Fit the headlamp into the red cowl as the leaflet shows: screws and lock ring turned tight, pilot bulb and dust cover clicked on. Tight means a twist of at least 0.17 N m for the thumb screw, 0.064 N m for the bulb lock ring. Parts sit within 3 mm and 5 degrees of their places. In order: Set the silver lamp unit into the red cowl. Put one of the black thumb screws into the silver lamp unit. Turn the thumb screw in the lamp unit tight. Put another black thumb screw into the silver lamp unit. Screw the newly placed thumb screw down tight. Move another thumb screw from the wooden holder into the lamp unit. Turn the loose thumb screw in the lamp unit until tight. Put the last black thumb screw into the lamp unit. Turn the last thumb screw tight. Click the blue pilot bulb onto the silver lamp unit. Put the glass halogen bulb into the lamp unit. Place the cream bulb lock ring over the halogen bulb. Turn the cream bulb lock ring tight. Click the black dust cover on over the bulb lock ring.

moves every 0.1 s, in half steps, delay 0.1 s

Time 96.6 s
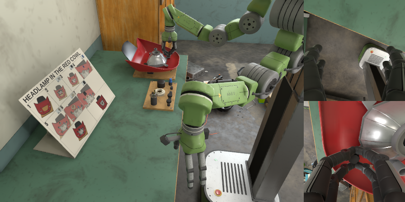C538 R520672587499600501401499512000t519498645i518506646m482505645r482497645e584628548 L521655364500600500481500598126t518574647i518426647m482426647r482574647e581610410

R500498496500616500500
R499500497499610502500t500539465i500447441m500448443r500551442
R499498497499572502500t500530476i500455459m500456461r500543460
R500498496t500508494i500481488m500482489r500516489
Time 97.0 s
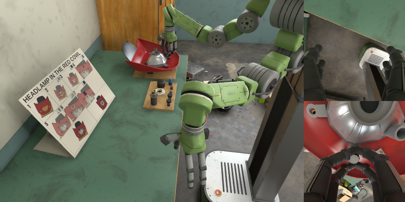C538 R520672587500600500441499580000t519498645i518506646m482505645r482497645e584630548 L522655364500600500481500598126t518574647i518426647m482426647r482574647e581610410

R500500496500504500500t500490501i500506499m500506500r500491500
Rt500489502i500509501m500509501r500488501
Rt500491502
Rr500491502
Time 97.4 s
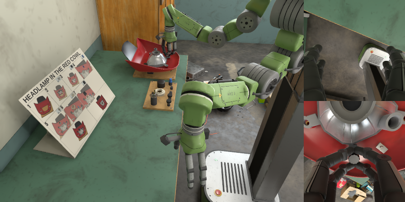C538 R520672587500600500451500587002t519490645i518508645m482509645r482492645e584630548 L522655364500600500481500598126t518574647i518426647m482426647r482574647e581610410

Rr500496501
R502498501500492500500r500499500
R503498502500450500500i500501500
R506498501500404500500
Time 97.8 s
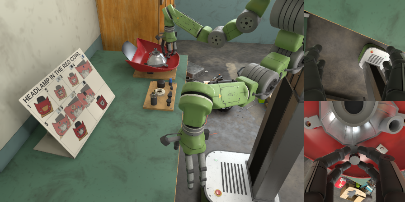C538 R519672586500600500449500586013t519485647i518514647m482514646r482484647e583630548 L521655364500600500481500598126t518574647i518426647m482426647r482574647e581610410

R506500501500380500500
R504500500500376500500
R503498499500374500500
R503498499500374500500
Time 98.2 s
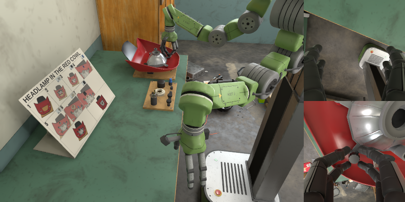C538 R520672587499600500404500528014t519485647i518515647m482514646r482485646e584629548 L522655364500600500481500598126t518574647i518426647m482426647r482574647e581610410

R502498501500374500500
R502500501502374501500
R502498501502374501500
R503500499500374500500
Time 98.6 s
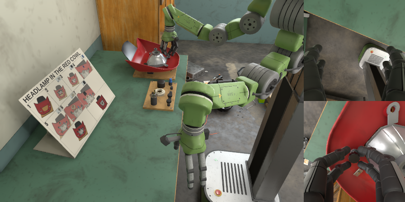C538 R520672587499600500419499442014t519485647i518515647m482514646r482485646e584626548 L521655364500600500481500598126t518574647i518426647m482426647r482574647e581610410

R503498499500374500500
R503500499502374501500
R501498498502374501500
R502498501503374499500
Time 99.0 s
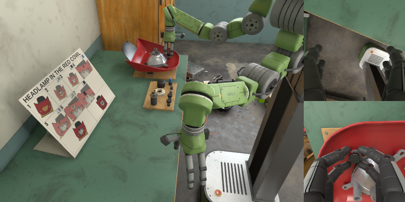C538 R520672587499600500495500400014t519485647i518515647m482514646r482485646e585624548 L521655364500600500481500598126t518574647i518426647m482426647r482574647e581610410

R502498501501376498500
R502500501500376500500
R503500499500374500500
R503500499502374501500
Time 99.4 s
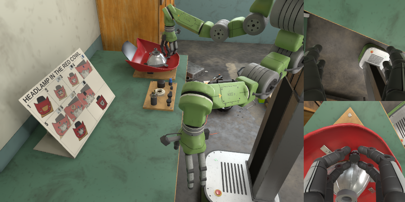C538 R520672587500600500575500434014t519485647i518515647m482514646r482485646e585621547 L521655364500600500481500598126t518574647i518426647m482426647r482574647e581610410

R503498499502374501500
R503498499500376500500
R502498501500376500500
R502498501500374500500
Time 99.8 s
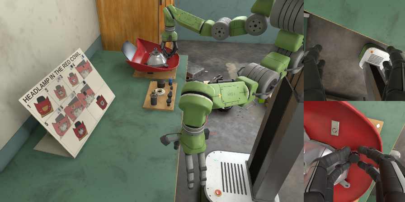C538 R520672587500600500599500517014t519485647i518515647m482514646r482485646e586618547 L522655364500600500481500598126t518574647i518426647m482426647r482574647e581610410

R502500501500374500500
R503500499500374500500t500503500i500497500m500498500r500502500
R503498499502374501500t500505500i500494500m500495500r500505500
R503498499502384501500t500505500
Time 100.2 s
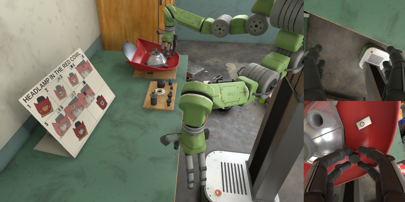C538 R520672587500600500548500588013t519486647i518515647m482514646r482485646e586615547 L521655364500600500481500598126t518574647i518426647m482426647r482574647e581610410

R502498501500424500500t500505500i500494500m500495500r500505500
Rt500505500i500494500m500495500r500505500
R502498501t500505500i500495500m500495500r500505500
Rt500504500m500495500r500505500
